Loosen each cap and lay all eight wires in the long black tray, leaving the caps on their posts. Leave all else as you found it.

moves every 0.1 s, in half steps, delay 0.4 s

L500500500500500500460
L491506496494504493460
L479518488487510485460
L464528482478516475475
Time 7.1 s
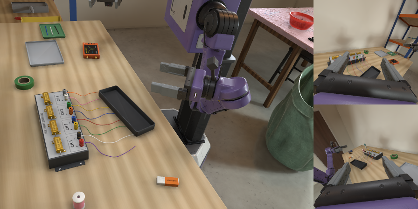C540 R463603517495507400401515506094e492566645 L518605405403507524524496597094e573657453

L456534476474520471500
L450536474471522467500
L451538472469522467500
L449540471468522464500
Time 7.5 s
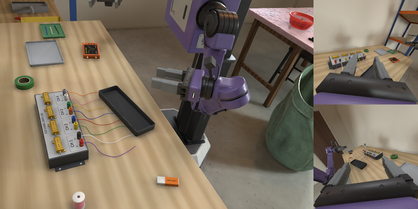C540 R463603518495507400401515506094e492566645 L516606404404512527527499596033e574657452

L452540470468522464500
L452540470468522464500
L452538470467522466500
L452538470467522466500
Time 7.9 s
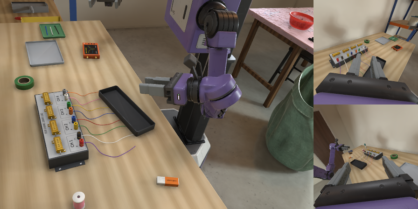C540 R463603517495507400401515506094e492566645 L507612399413535535540509591031e582649437

L453538468469522467500
L457534470471520467500
L468530468475516473500e514412438
L475522473477512477500e554366432
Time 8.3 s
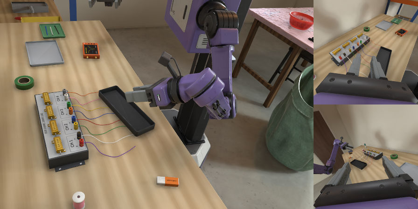C540 R463603517495507400401515506094e492566645 L500618395427557537554515583031e584638424

L477520477480512480500e569326432
L470520480479514478500e545294437
L460526478476516474500
L450530474474520471500
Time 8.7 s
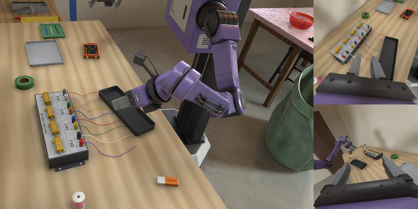C540 R463603517495507400401515506094e493566645 L494624390441573535564516575031e586624414

L448534470471522467500
L448534468469522467500e391372493
L449532467469522467500e383414503
L449532467469524467500e378448509
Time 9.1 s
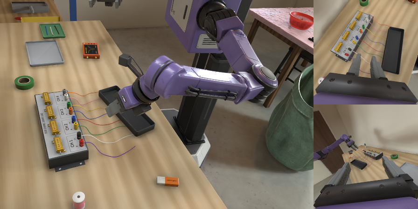C540 R464603517495507400401515506094e492566645 L490627386455584530572515567031e590593405

L447532466469524467500e373466516
L449534467469524467500e374478523
L451536467469524467500
L458542472473520473500
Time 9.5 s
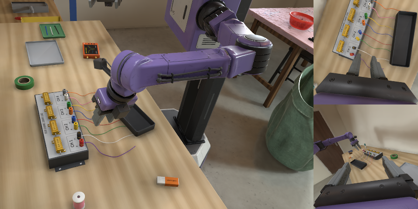C540 R463603517495507400401515506094e492566645 L482632380474595519582511556031e572575404

L465548476479516478500
L477550483486510487500
L487546490e461508513
L493532495
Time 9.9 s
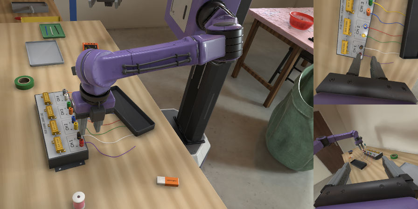C540 R463603517495507400401515506094e492566645 L476637375492599508589504545031e558572407

L499518497
hold
hold
hold
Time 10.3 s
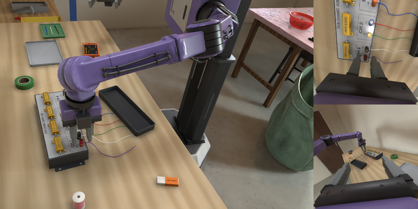C540 R463603517495507400401515506094e493566645 L472645372500600501592500540031e546574411

hold
L500500500498500499470
hold
hold
L500500500500500500500
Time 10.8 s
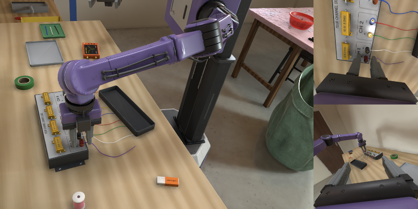C540 R463603517495507400401515506094e492566645 L472646372500600500592500540031e545574411

L500500500500482500500
L500500500500442500500
L500500500500400500500
L500500500500370500500
L500500500500356500500e499498502
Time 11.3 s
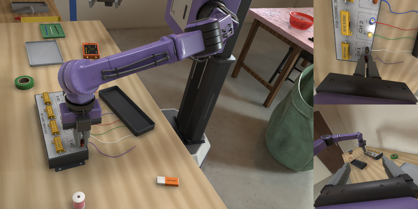C540 R463603517495507400401515506094e492566645 L472646372500600500592500540011e545574411

L500500500500352500500
L500500500500350500500
L500500500500350500500e499496502
L500500500500350500500
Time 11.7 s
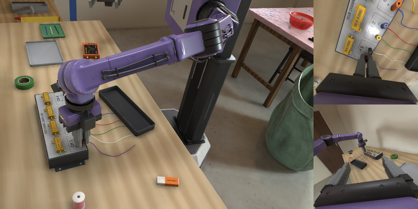C540 R463603517495507400401515506094e492566645 L472646372500600500561500579011e545574411

L500500500500350500500
L500500500500350500500
L500500500500350500500e497496501
L500500500500350500500
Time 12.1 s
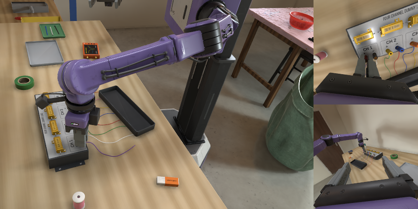C540 R463603517495507400401515506094e492566645 L472646372500600500496500600011e545574411

L500500500500350500500
L500500500500350500500
L500500500500350500500
L500500500500368500513
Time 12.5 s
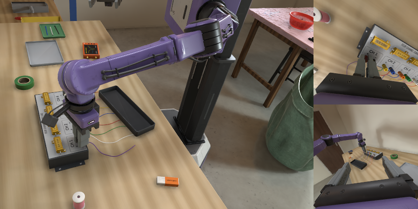C540 R463603517495507400401515506094e492566645 L472646372500600500425500566011e545574411

L500500500500408500500
hold
hold
hold
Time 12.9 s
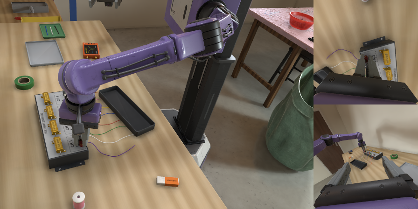C540 R463603517495507400401515506094e492566645 L472646372500600500400500492011e545574411

hold
hold
L489482526500516500500
L480470546500538500500
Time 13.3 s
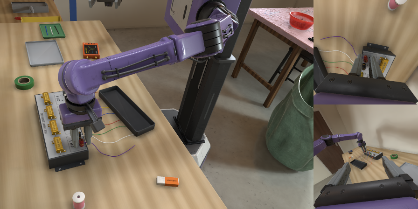C540 R463603517495507400401515506094e492566645 L472646372500600500411500454024e545574411

L479468548500576500500
L486480531500612500500e498484505
L494492513500636500500
L499498502500648500500
L500500500500654500500
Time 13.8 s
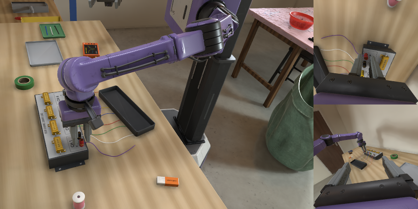C540 R463603517495507400401515506094e492566645 L470644376500600500407500463024e545572411

L500500500500656500500
L500500500500656500500e497500501
L500500500500656500500
L500500500500656500500
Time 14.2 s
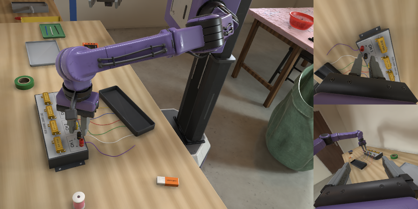C540 R463603517495507400401515506094e492566645 L469642378500600500405500532024e545571411

L500500500500654500500
L500500500500654500500e499498502
L501502498500654500500
L500504500500656500500
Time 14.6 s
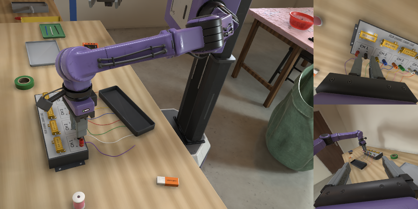C540 R463603517495507400401515506094e492566645 L469642378500600500451500587024e545572411

L500506500500652500500
L500516500500626500500e500504500
L500524500500594500500e496506500
L500522500500556500500
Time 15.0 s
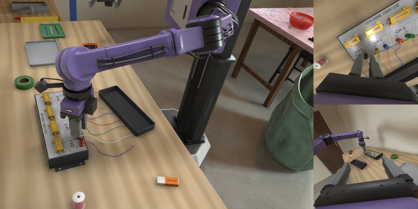C540 R463603517495507400401515506094e492566645 L469642378500600500541500591024e545572411

L500514500
hold
hold
hold
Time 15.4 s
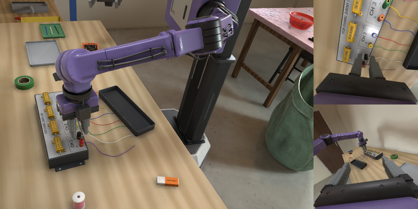C540 R463603517495507400401515506094e492566645 L469644378500600500586500551024e545572411

hold
L500500500500500500476
hold
hold
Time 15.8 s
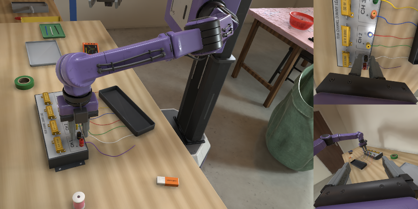C540 R463603517495507400401515506094e492566645 L469646378500600500592500540024e544573411

L500500500
L500500500500476500500
L500500500500434500500
L500500500500392500500
L500500500500366500500e500500500
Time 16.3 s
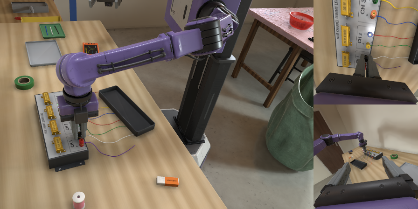C540 R463603517495507400401515506094e492566645 L469646378500600500592500540011e544573411

L500500500500354500500
L500500500500352500500
L500500500500350500500e499496502
L500500500500350500500
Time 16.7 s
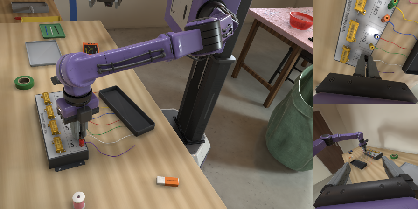C540 R463603517495507400401515506094e492566645 L469646378500600500566500575011e544573411

L500500500500350500500
L500500500500350500500
L500500500500350500500e500498500
L500500500500350500500
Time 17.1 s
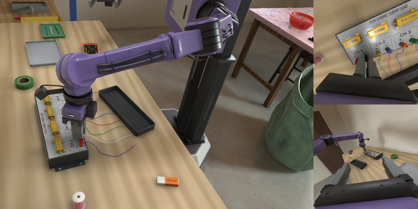C540 R463603518495507400401515506094e492566645 L469646379500600500492500600011e544573411

L500500500500350500500
L500500500500350500500
L500500500500350500500e497496501
L500500500500350500500
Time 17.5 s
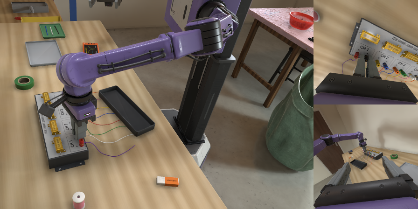C540 R463603517495507400401515506094e492566645 L469646379500600500430500571011e545573411

L500500500500374500513
L500500500500418500500
L500500500500458500500
hold
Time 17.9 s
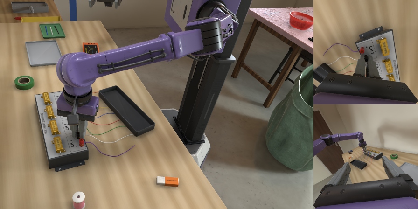C540 R463603518495507400401515506094e492566645 L469646379500600500401500488011e545573411

hold
hold
hold
L485484535500518500500
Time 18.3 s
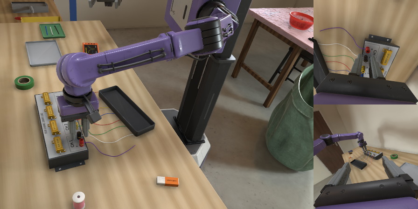C540 R463603517495507400401515506094e492566645 L469646379500600500411500455024e545573411

L470472563500538500500
L468470567500578500500
L481480544500612500500e490484509
L492492518500636500500e493490506
L498498504500648500500
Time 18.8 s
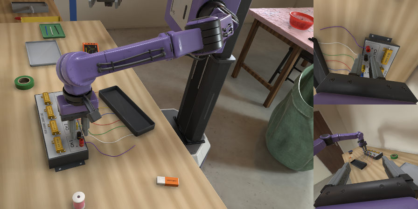C540 R463603517495507400401515506094e492566645 L467644382500600500408500460024e544572412

L500500500500652500500
L500500500500656500500
L499500502500656500500e500500500
L502500501500656500500
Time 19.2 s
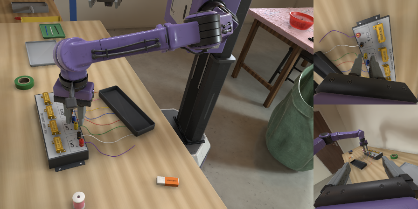C540 R463603518495507400401515506094e492566645 L465642387500600500401500513024e543570413

L500500500500656500500
L500500500500656500500
L500502500500656500500e499498502
L500502500500656500500
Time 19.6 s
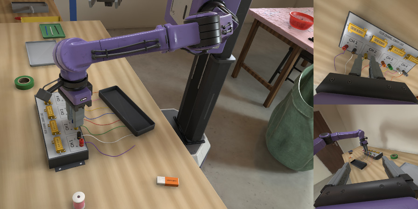C540 R463603517495507400401515506094e492566645 L465642388500600500442500582024e543570413

L500504500500654500500
L500506500500650500500
L500516500500624500500
L500524500500594500500
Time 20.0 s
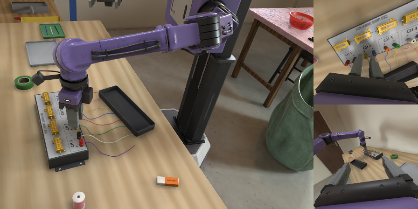C540 R463603517495507400401515506094e492566645 L465642388500600500532500595024e543570413

L500522500500556500500
hold
hold
hold
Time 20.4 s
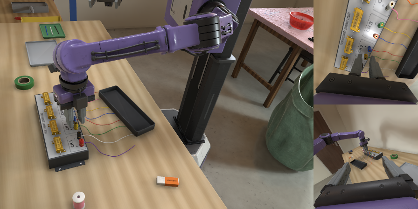C540 R463603517495507400401515506094e492566645 L465644388500600500586500551024e543571412

hold
hold
L502500501500500500476
hold
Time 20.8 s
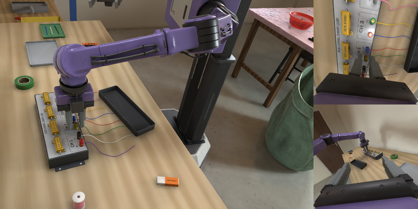C540 R463603517495507400401515506094e492566645 L465646388500600500592500540024e543572412

L500500500
hold
L500500500500476500500e497494503
L500500500500434500500
L500500500500392500500
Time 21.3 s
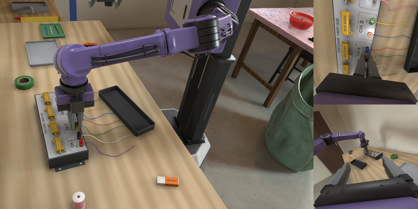C540 R463603517495507400401515506094e492566645 L465646388500600500592500540011e543572412

L500500500500366500500
L500500500500356500500e499498502
L500500500500352500500
L500500500500350500500
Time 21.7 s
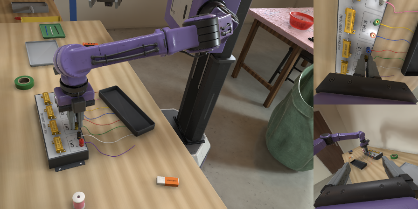C540 R463603517495507400401515506094e492566645 L465646388500600500578500562011e543572412

L500500500500350500500e499496502
L500500500500350500500
L500500500500350500500
L500500500500350500500
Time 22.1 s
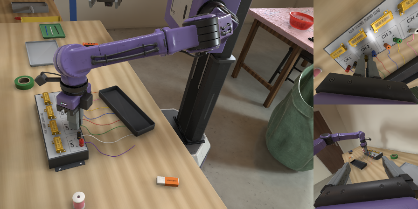C540 R463603518495507400401515506094e492566645 L465646388500600500512500599011e543572412

L500500500500350500500e500498500
L500500500500350500500
L500500500500350500500
L500500500500350500500
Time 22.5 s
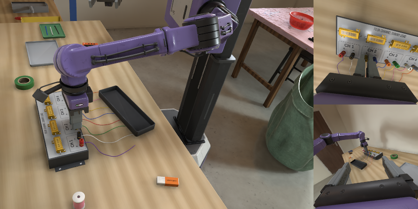C540 R463603517495507400401515506094e492566645 L465646388500600500437500578011e543572412

L500500500500350500500e499496502
L500500500500374500513
L500500500500418500500
L500500500500458500500
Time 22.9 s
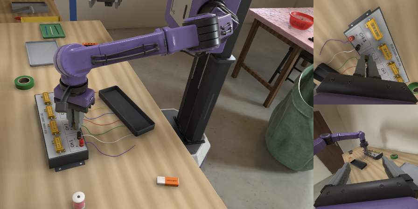C540 R463603517495507400401515506094e492566645 L465646388500600500400500509011e543572412

hold
hold
hold
hold
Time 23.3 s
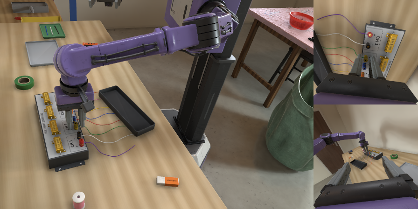C540 R463603517495507400401515506094e492566645 L465646387500600500410500456024e543571413

L489484526500516500500
L480472546500538500500
L479470548500578500500
L486480531500612500500
L494492513500638500500e496494505
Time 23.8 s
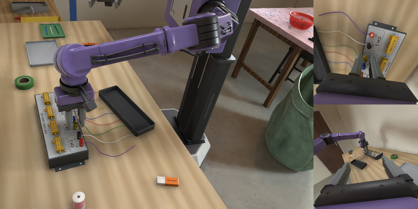C540 R463603517495507400401515506094e492566645 L465645388500600500411500455024e543571413

L498498504500648500500e497496503
L500500500500654500500
L500500500500654500500
L500500500500656500500
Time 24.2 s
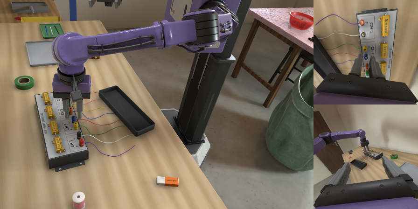C540 R463603518495507400401515506094e492566645 L462642394500600500400500503024e542569414

L501500498500656500500e500498500
L501500498500656500500
L500500500500656500500
L499500502500654500500
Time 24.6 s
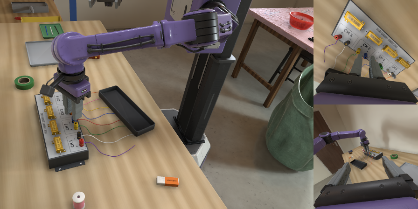C540 R463603517495507400401515506094e492566645 L462642394500600500427500568024e541569414

L500502500500654500500e499498502
L500504500500656500500
L500506500500652500500
L500516500500626500500
